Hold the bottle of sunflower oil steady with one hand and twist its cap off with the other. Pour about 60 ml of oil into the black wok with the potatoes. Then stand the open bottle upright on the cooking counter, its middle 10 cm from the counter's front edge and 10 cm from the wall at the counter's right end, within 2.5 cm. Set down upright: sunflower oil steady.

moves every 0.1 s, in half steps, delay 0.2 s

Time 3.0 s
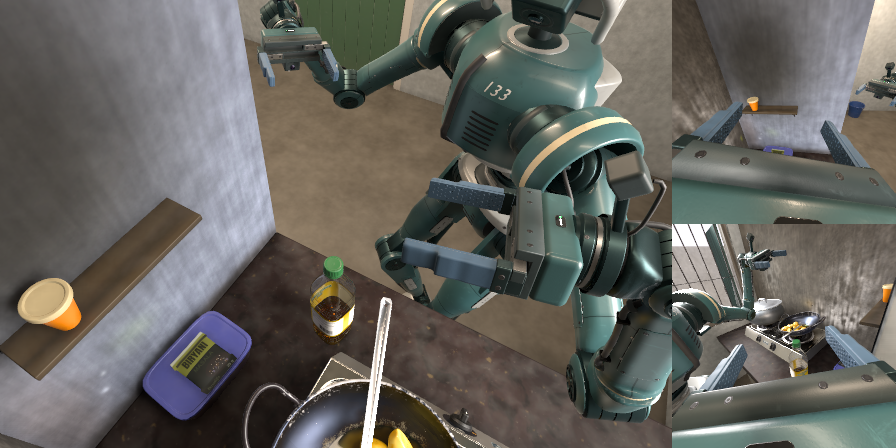C553 R489604414531508405405492469110e512659490 L523573309407511535536529588110e597639290

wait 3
Le516494497
Le540486495
Le552480494
Le552480496
Le548478496
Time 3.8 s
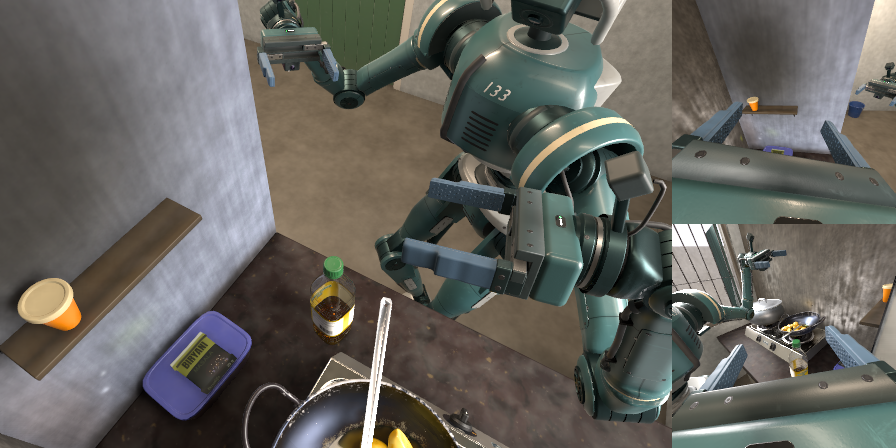C553 R490604414531508405405492469110e512659490 L523573309407511534536529588110e604636289

Le546478498
L500502500e538478499
Le536478501
L498500500e534478501
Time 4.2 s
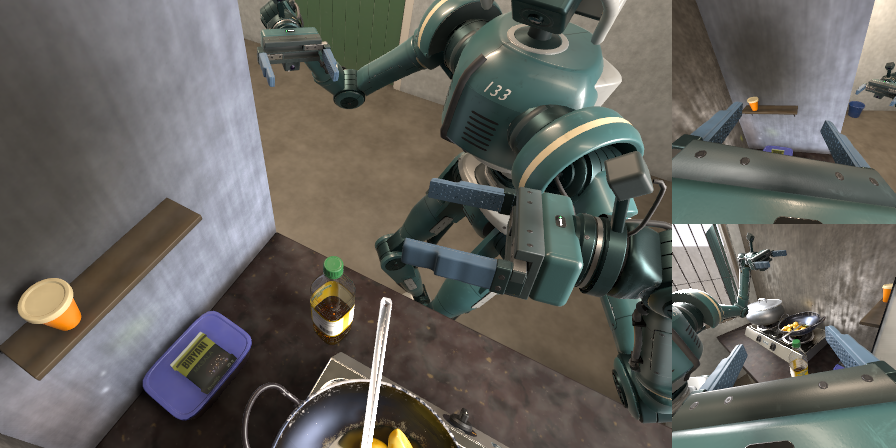C553 R489604414531508405405492469110e512659490 L523573309407511534536529588110e613631289

Le530478502
Le526482502
Le524482502
Le522480502
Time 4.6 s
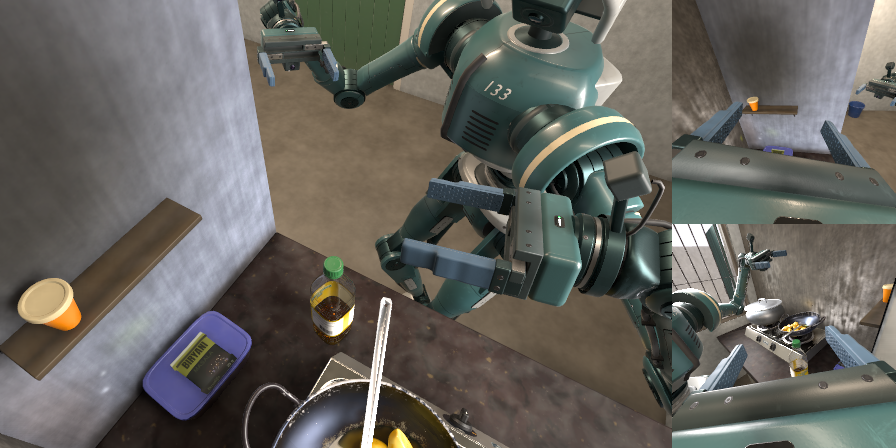C553 R489604414531508405405492469110e512659490 L523573309407511534536530588110e620627289

Le520484502
Le518484503
Le516484503
Le514484503
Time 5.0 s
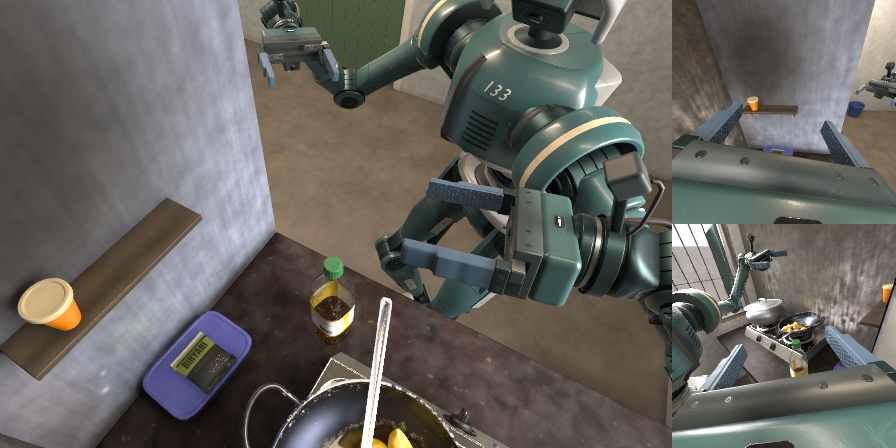C553 R489604414531508405405492469110e512659490 L523573309407511534536530588110e624623290

Le514486503
Le518482505
R500500500500500500460 L500502502502500500500
R506500500506500496460 L501516514502504500500e519500507
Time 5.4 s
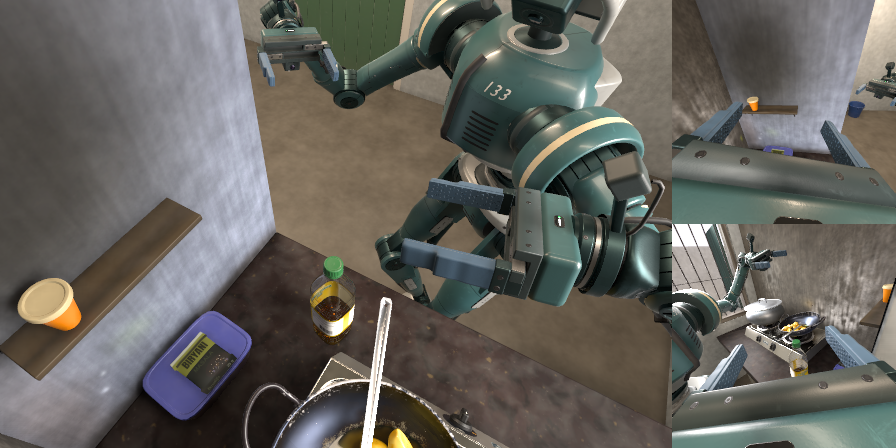C553 R489604414531508405405492469110e512659490 L523573309407511534536530588110e628620291

R512498497513500491460 L504534526502506502500
R520496494521500488463 L505556542504510502500
R526496494527502484500 L508574553504514502500
R525496492530504479500 L509586557506514502500
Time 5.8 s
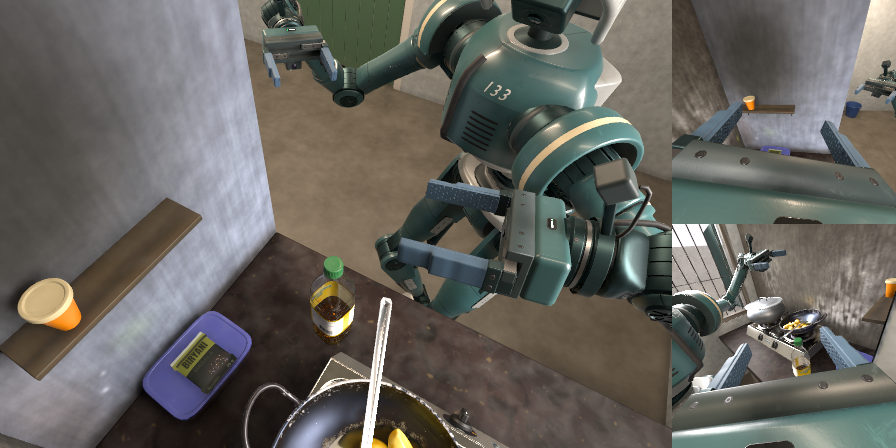C553 R491604413531513406405498468087e510656491 L524578313408510537539529588110e632622293

R523496488532504479500 L507592556506514502500
R517498485530506479500 L506596552506514500500e531536530
R515500483530508477500 L506598550504514498500
R512502481530512477500 L508596552504514498500
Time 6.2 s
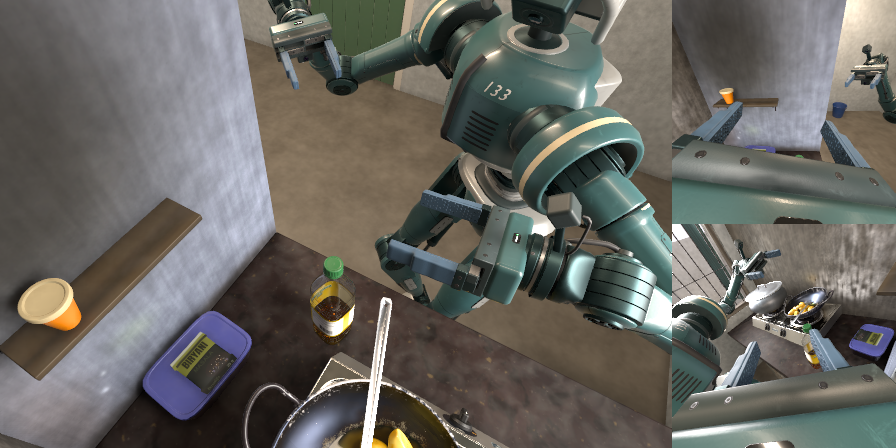C553 R497603411532531410406521474064e505648494 L525599326413507548548525584110e639632299

R508502479528514480500 L508594553506514498500
R506504475528514480500 L510594553506514498500
R504504474528516478500 L512594553506516500500e517536533
R504504472526518478500e482468477 L517590557506514502500e517538539
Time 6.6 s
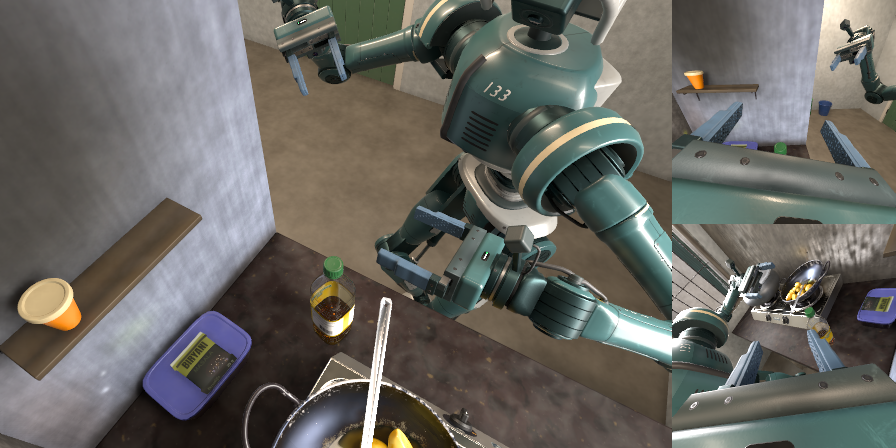C553 R499604407530544415408538488064e501640493 L526618336417506556556522580110e643640306

R502506472526518480500 L521586560506512504500e520542547
R500506470527518482500 L527582562508510503500e522544554
R500506470525520482500 L531582562508508501500e529538564
R499508468525522482500 L529586556508500497500e535526565
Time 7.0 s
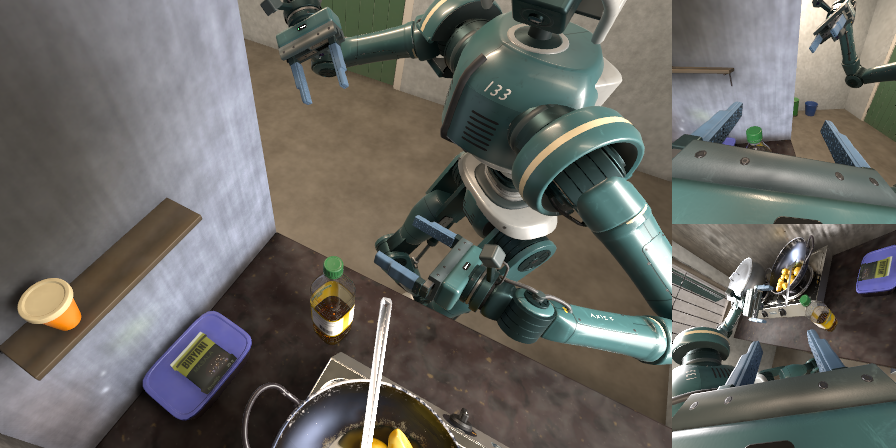C553 R499605401527556422415552508064e497633487 L530637349423501564563519575110e648649316

R499510468525524482500 L522590548507490491500
R497512468525526482500 L511592533503482482500
R499510468523526484500 L499588518498476476500
R497512468523526484500 L488578503496474474500
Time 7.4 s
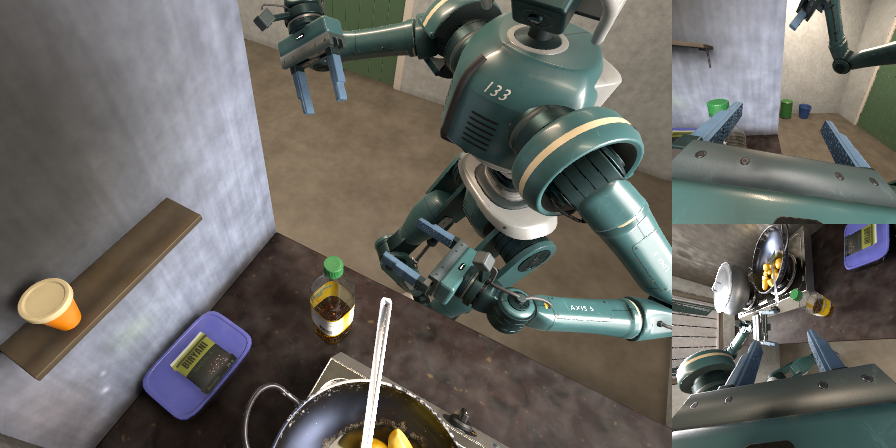C553 R499607393522568430428560536064e494626482 L536658362420501560560511580110e655653330

R499514466523526484500 L481568491496472474500
R497514466523526486500 L476556482496470476500
R497516468523528488500 L474546478498468480500e425440366
R498516470521530488500 L474538472499466484500e406446375
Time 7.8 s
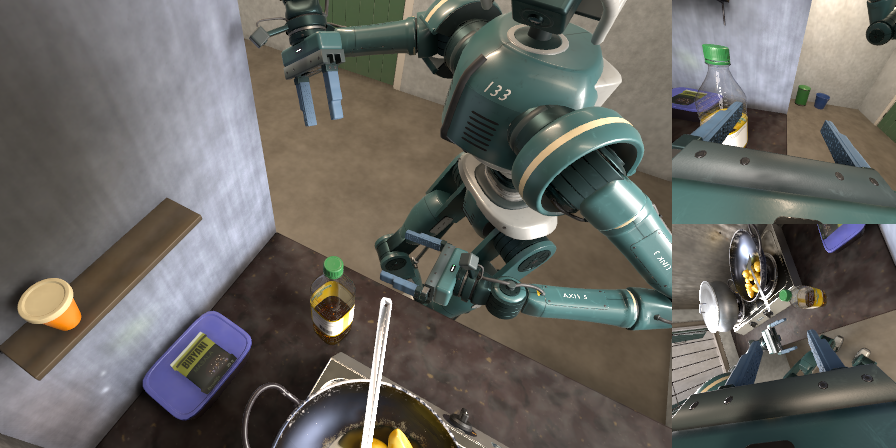C553 R499610387518576438442559556064e492619474 L533672361412516544546504589110e652648320

R498516470521530488500 L475538462497464482500e421474422
R498518472521530488500 L477528460499464484500e449504468
R500518474519528490500 L479522462501464488500e469524494
R498516476517526493500 L479516466501468490500e480532506
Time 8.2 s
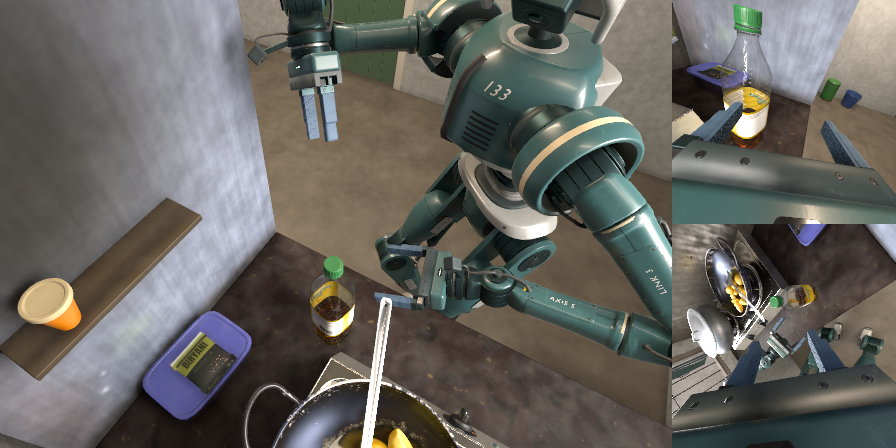C553 R498614380513584448462553576064e492614467 L527680355406527521522502597110e637642303

R498514480515524493500 L481512469499474492500
R499512484512518495500 L488506477500480494500
R501508490508512497500 L493504487502486496500
R500504496504506498500e500490498 L496502494
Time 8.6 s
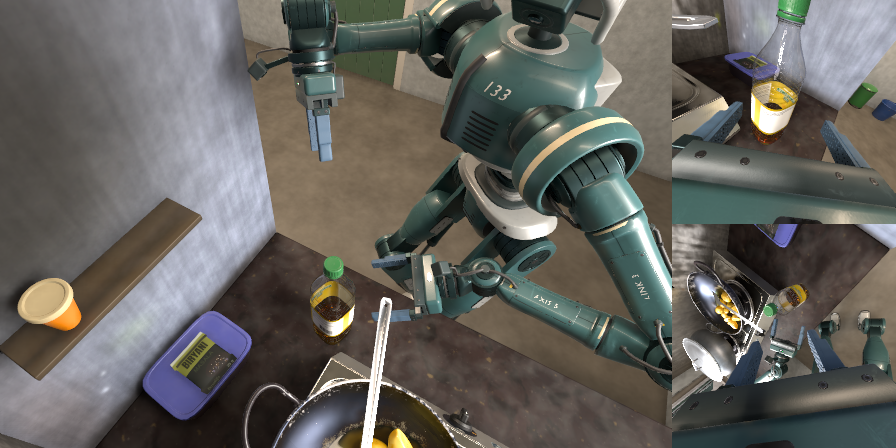C553 R498617375509590457482543588064e492611461 L523683347406534499499500600110e633648304

L498502498500498500500
L500500500
hold
hold
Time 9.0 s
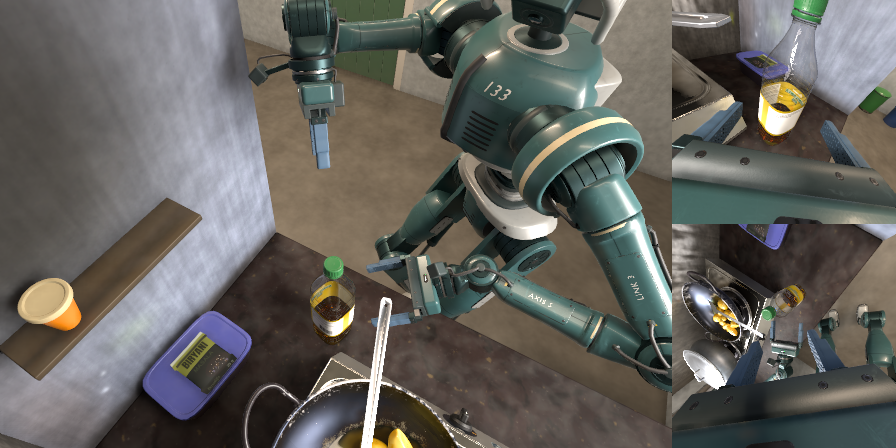C553 R498618375508591459485542590064e492609460 L522684347406534496496500600110e633650305

hold
hold
R500504496504506500500 L482510497500498500500
R499508492506514498500 L462520497500494500500
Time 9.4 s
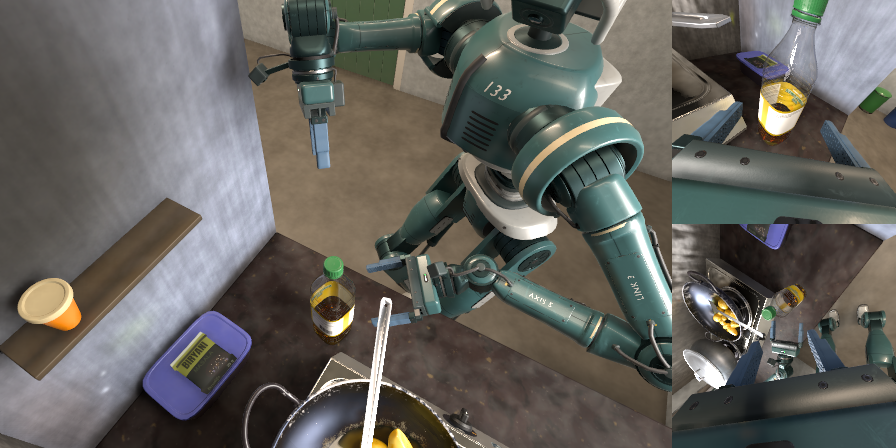C553 R498618375508591459485542589064e492609460 L522683347406534496496500600110e633650305

R499514486510522495500 L440530497500492500500
R501518482514526495500e504476480 L428536498500492500500
R500518480516530495500e506466477 L427532496500494500500
R501518482518532495500e508472471 L435526495500496500500
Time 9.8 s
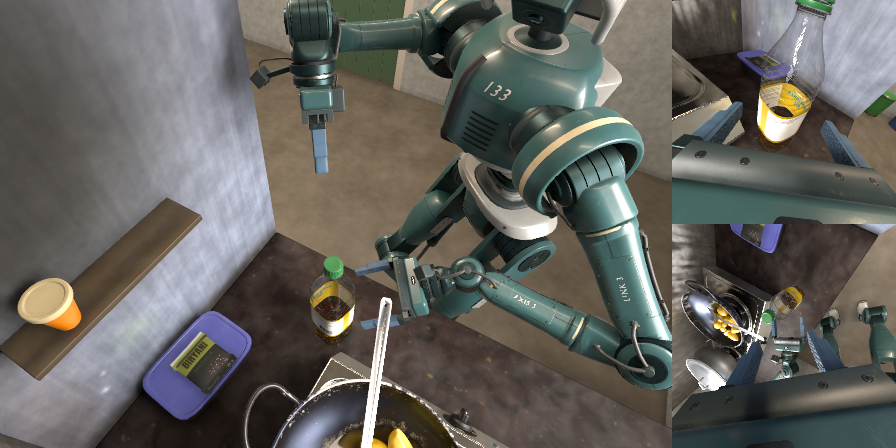C553 R497621372505593464499536593064e493607457 L510689346406534491491500600110e625662311

R501520484516532495500e508482471 L449518494
R501520484516532497500e509488467 L466510497500500500492
R503522484516532497500e510490471 L484506499
R505520484514532497500e510482475
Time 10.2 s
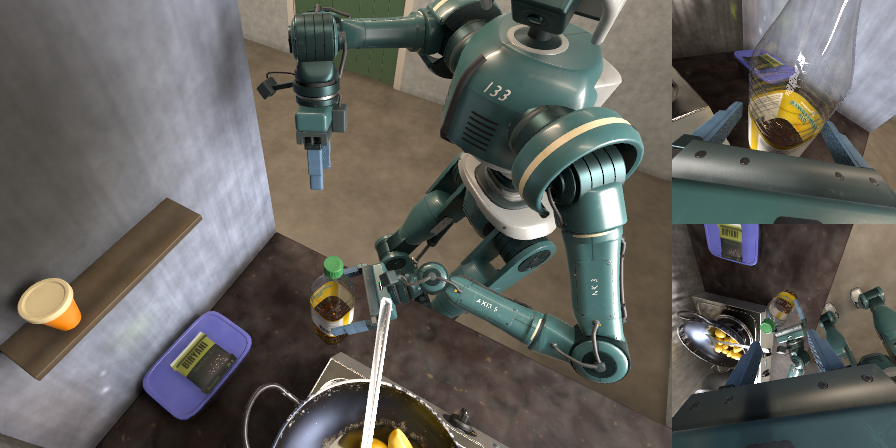C553 R497624369502596474520526595064e495602451 L499693345407534490489500599110e616668314

R505520486514534497500e512476475 L500500498500500500492
R505520488514534495500e512482475
R505518488514534495500 L500498500500500500492
R507518489514534497500
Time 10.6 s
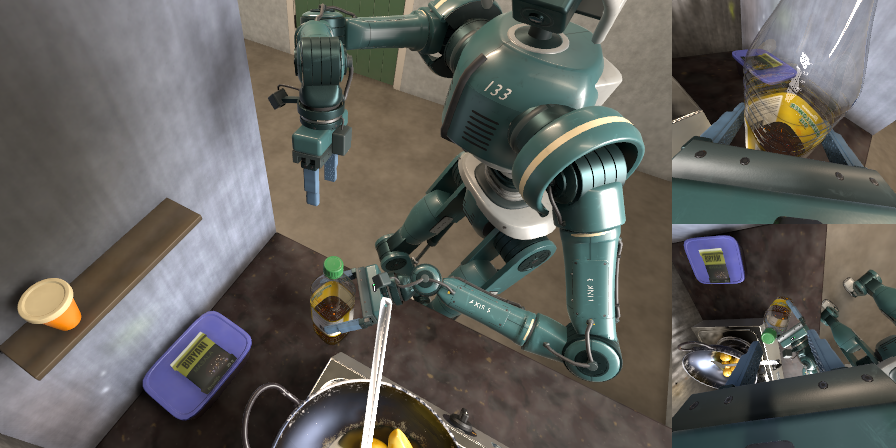C553 R498629365499599485547513587064e497598445 L498694345407534490489500599094e615668314

R509520489512532497500e514488473 L500502500500500500492
R511518489512532497500e514482479
R509514491510528497500e512488479 L500502500500500500492
R507512493508524497500e509496483
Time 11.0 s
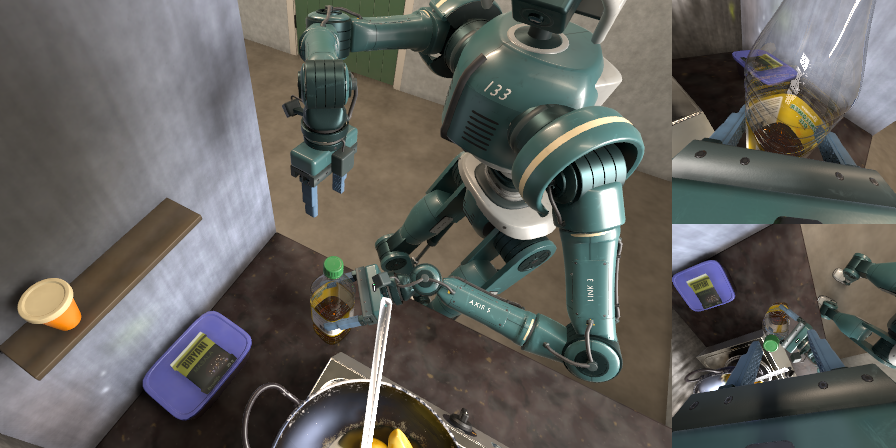C553 R500633363499600494565505576064e500596439 L498693345406534490489500599083e615668314

R506512496506518498500e507496487
R504508496504512500500e507490489
R502502498502506500500 L500502500500500498492
hold
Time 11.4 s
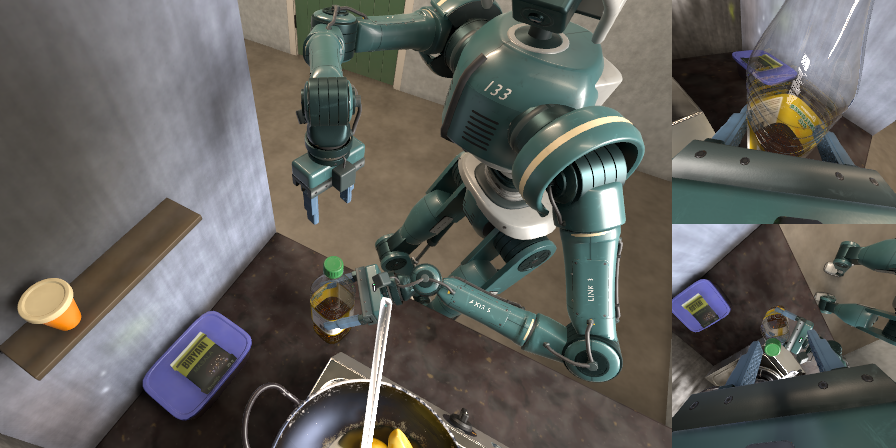C553 R501636362500600499577500564064e502594436 L498693345406534490489500599081e615668314

R498500500
hold
hold
hold
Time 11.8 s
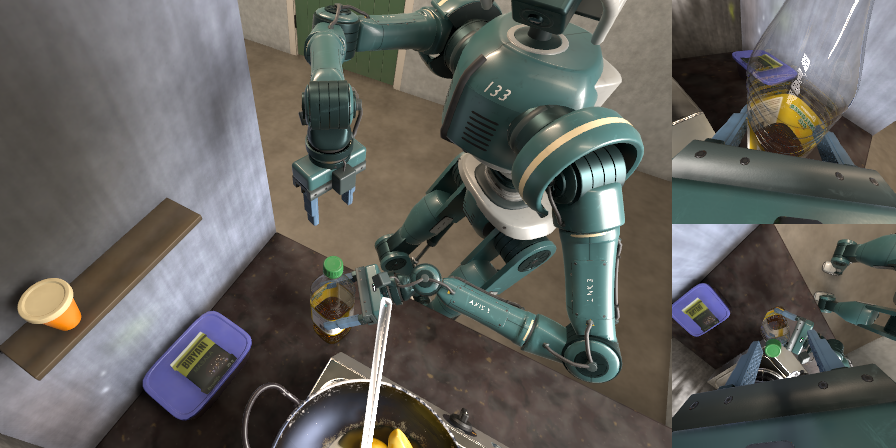C553 R501636362500600500578500563064e502594436 L498693345406534490489500599081e615668314

L502486500
L502470500
L498458500
L500464500500500502500
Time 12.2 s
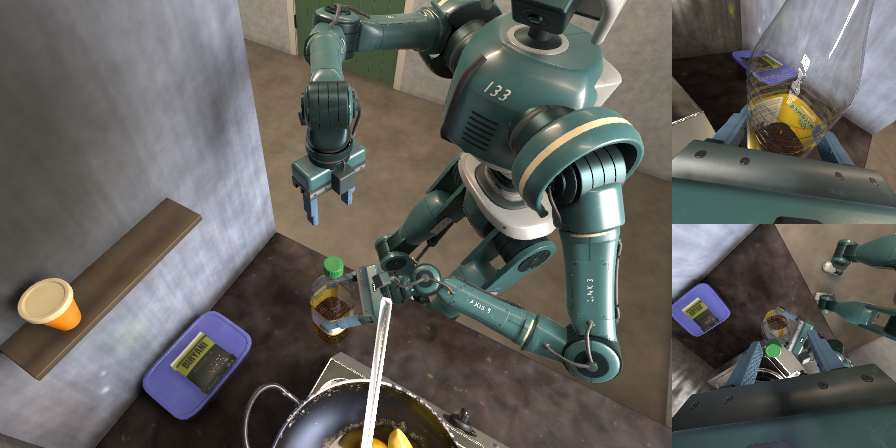C553 R501636362500600500578500563064e502594436 L499692345407535490489500599081e614667312

L500476500
hold
hold
hold
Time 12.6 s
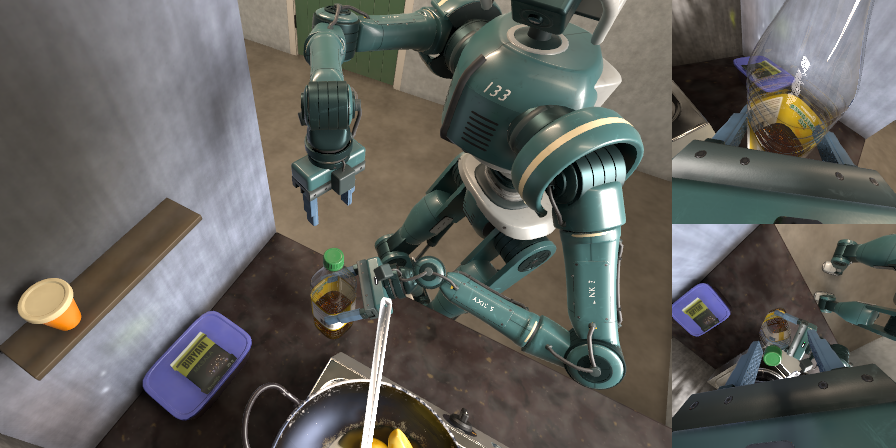C553 R501636362500600500578500563064e502594436 L498686345407534490489500599081e613666311

L498496522500502500500
L494492545500506500500
L491492561500510500500
L491494567500512500500
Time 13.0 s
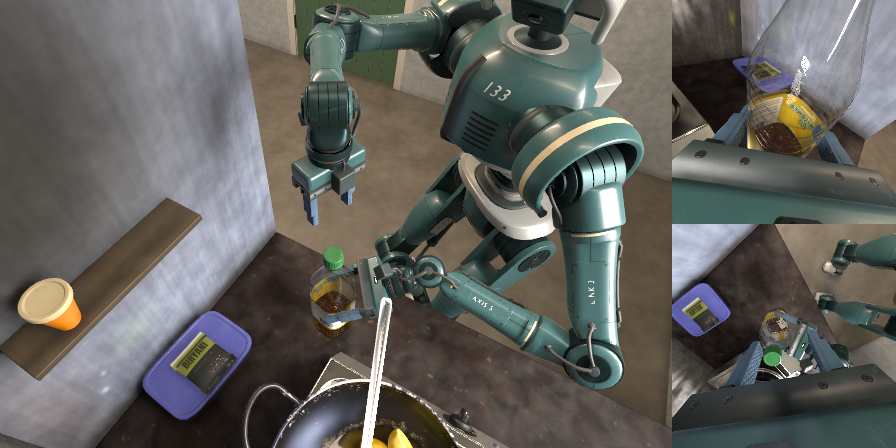C553 R501636362500600500578500563064e502594436 L498686348407534491490500600081e611668312

L495500557500512502500
L495504541500510502500
L498506520
L500502506
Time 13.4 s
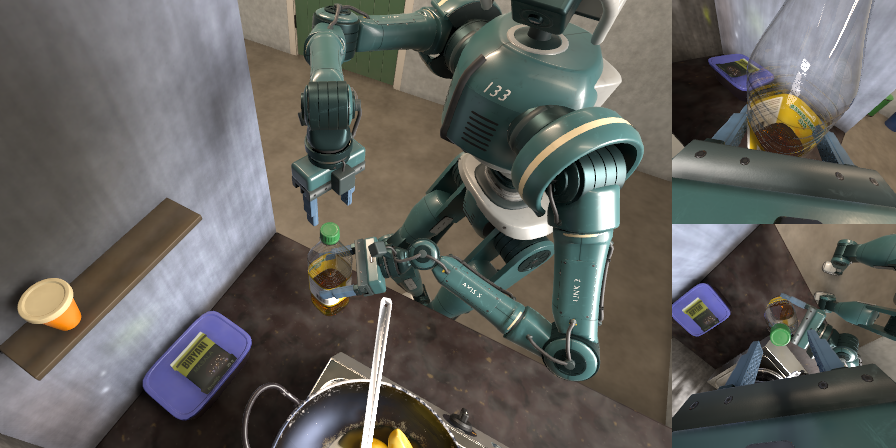C553 R501636362500600500578500563064e502594436 L496686361406534499499500600081e608671316

hold
hold
R500516500500504500492
R498534500500508500500 L500498500
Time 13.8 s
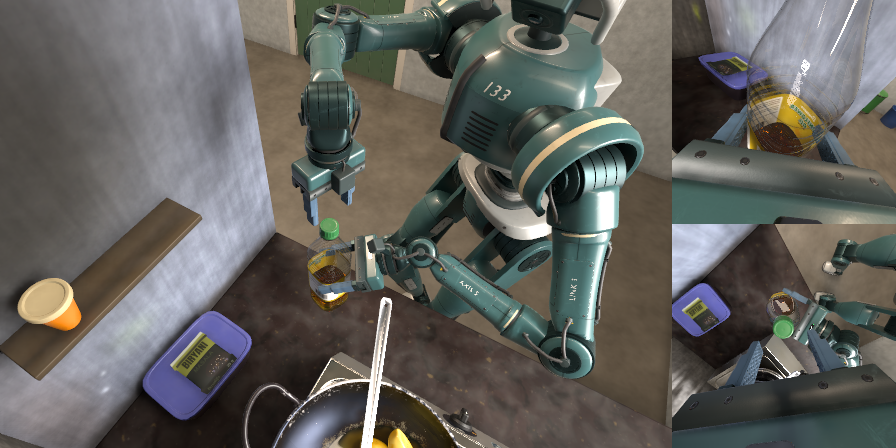C553 R501636362500600500578500563064e502594436 L496686362406534499499500600081e607672317

R496548500500510500493
R496550502500508500500
R498542502500504500500
R500530500500502500500
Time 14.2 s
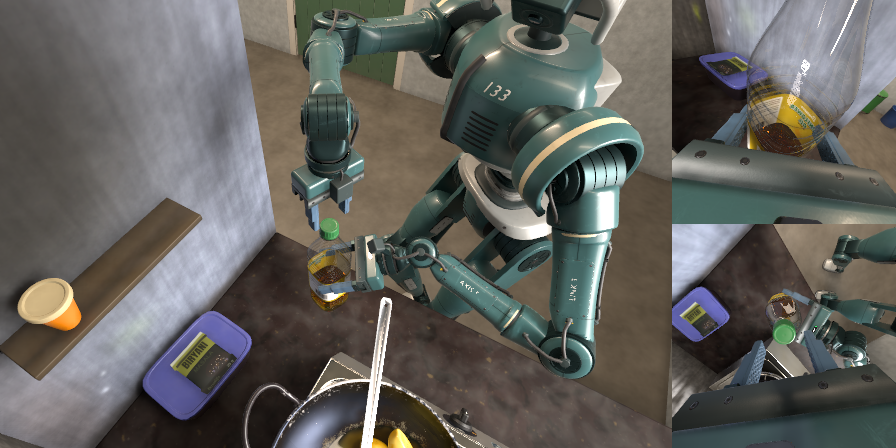C553 R500643362500600500581500558055e501599437 L496686362406534499499500600081e607672317

R500516500
hold
hold
R500500500500500500492
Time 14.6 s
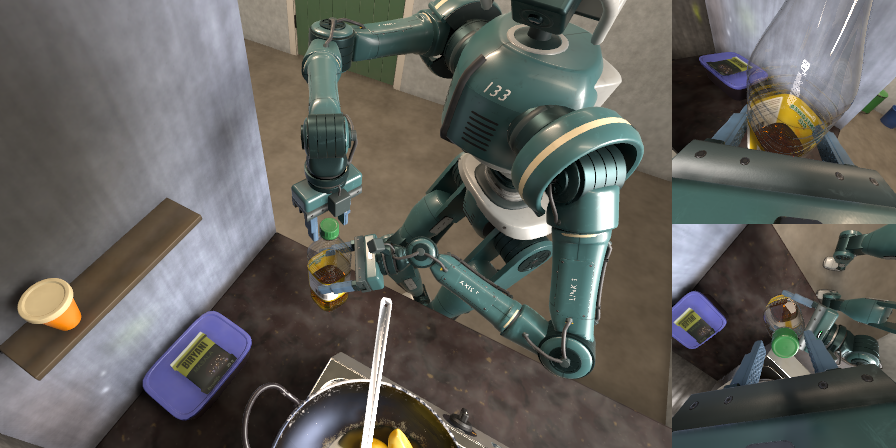C553 R500649362500600500582500557055e500601437 L496686362406534499499500600081e607672317

hold
R500500500500500500492
R502498500500500500492
R502498500500500500492
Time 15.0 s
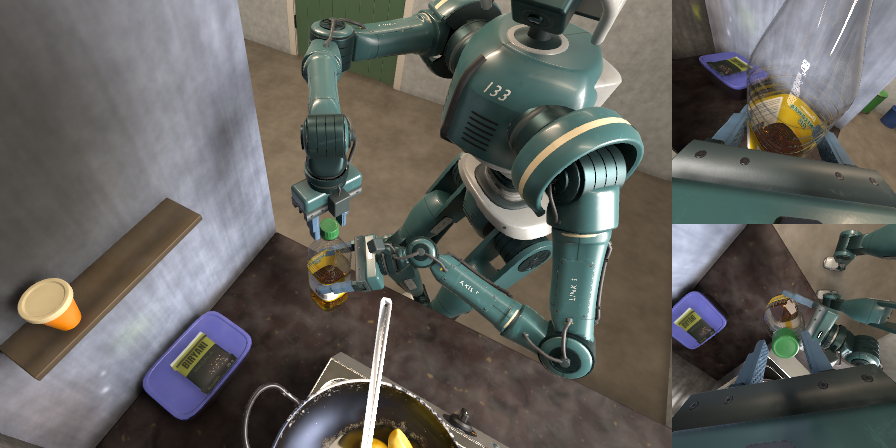C553 R500649362500600500582500557043e500601437 L496686362406534499499500600081e607672317

R500500500500500500492
hold
hold
R500500500500500500492
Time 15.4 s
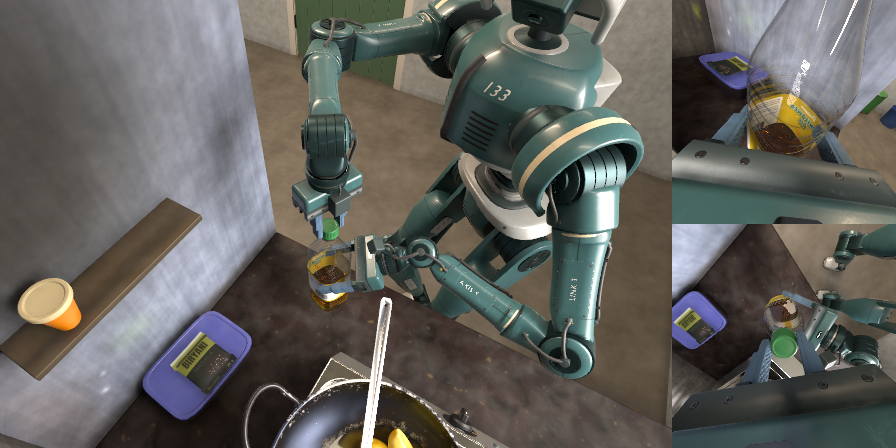C553 R500649362500600500582500557036e500601437 L496686362406534499499500600081e607672316

hold
hold
R500500500500476500500
R500498500498450500500
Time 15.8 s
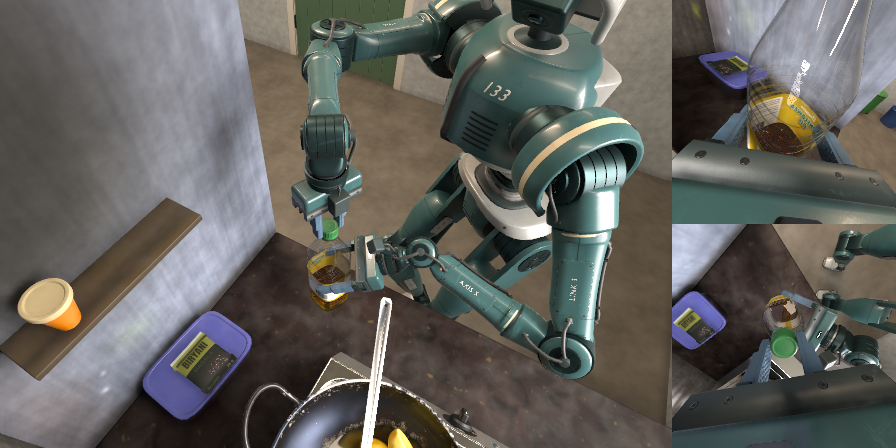C553 R500649362500600500582500557035e500601437 L496686362406534499499500600081e607672316

R500498502498418502500
R500498500498394502500
R500500500498384500500
R500500498498386500500
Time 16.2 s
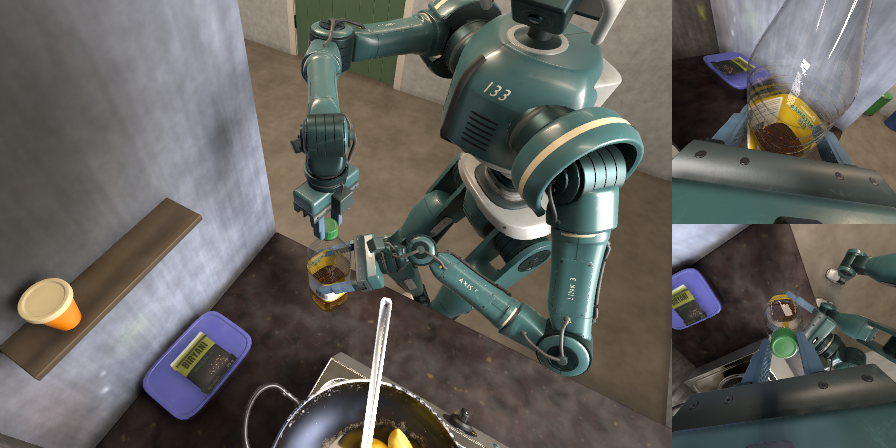C553 R500649362500600500552500586035e500601437 L496686362406534497497500600081e607672317

R500498500498388500500
R500498500498388500500
R500500500498388500500
R500500500498388500500
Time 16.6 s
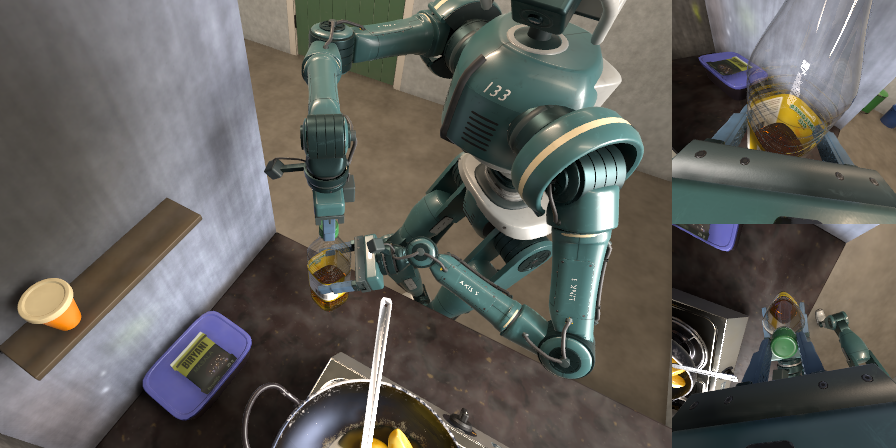C553 R500649362500600500470500595035e501602437 L496686362406534499499500600081e607672316

R500498500498388500500
R500498500498388500500
R500498500498388500500
R500498502498388500500
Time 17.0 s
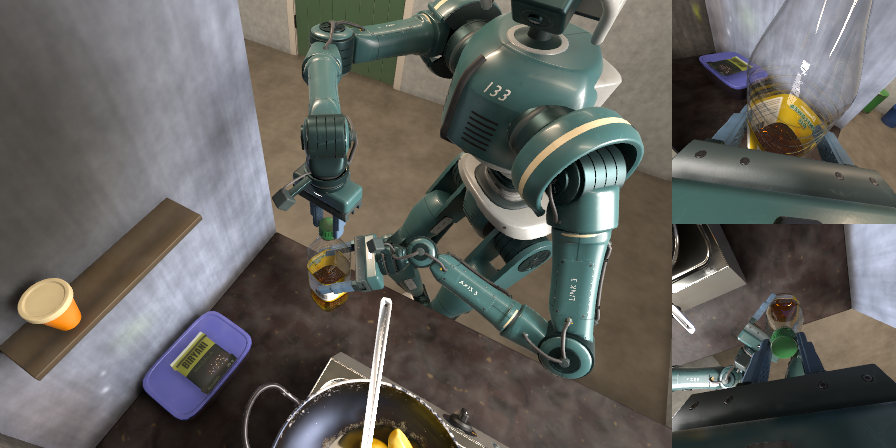C553 R500648362500600500409500542035e501602436 L496686362406534499499501600081e607672316

R500498502498388500500
R498498500498388498500
R498498500498390498500
R500498500498390500500
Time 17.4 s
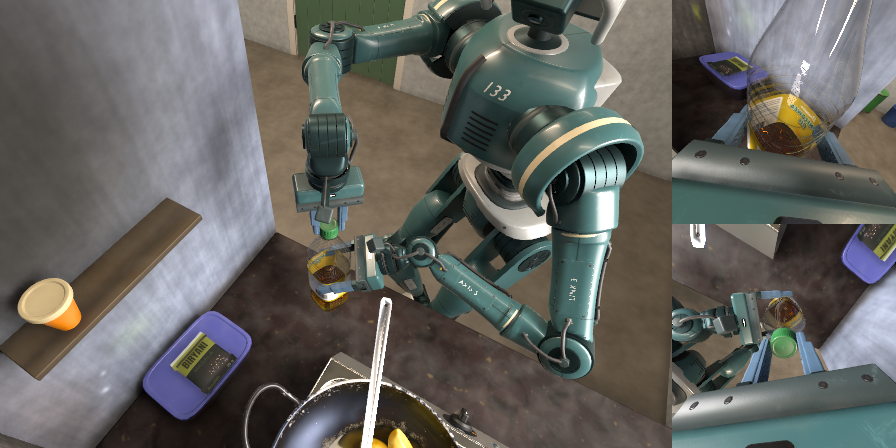C553 R500648362500600500408500462035e501602437 L496686362406535499499501600081e607672316

R500498500498388500500
R500498500498388500500
R498498500498388500500
R500498500498388500500
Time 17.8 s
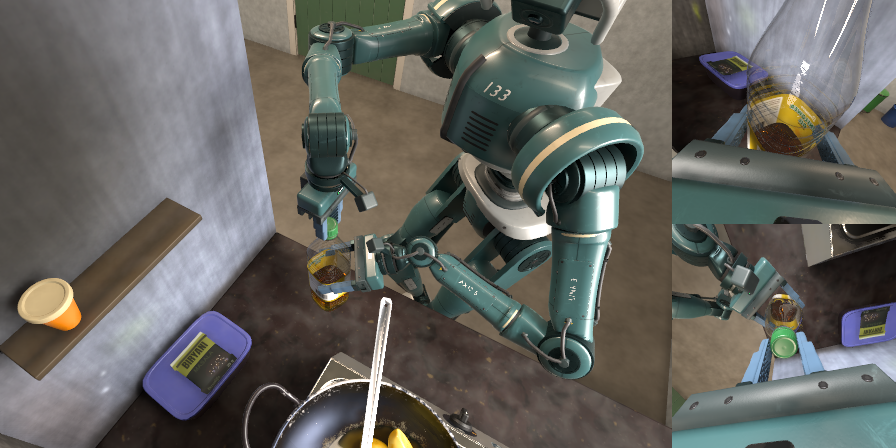C553 R500648362500600500465500406035e500603437 L496686362406535499499500600081e607672316

R500498500498388500500
R500498500498388500500
R498498500500388500500
R498498500500394500500
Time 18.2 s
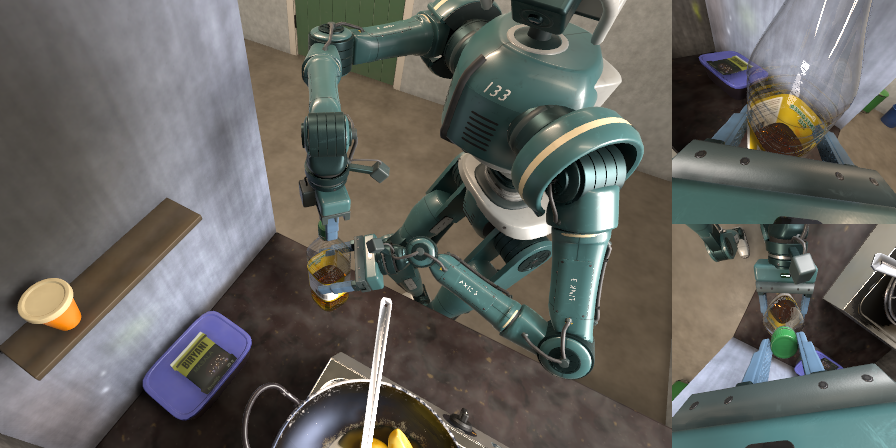C553 R500648362500600500546500411035e500603437 L496686362406535499499500600081e607672316

R500496500498426500500
R500492500498462500500
R500488500
R500486500
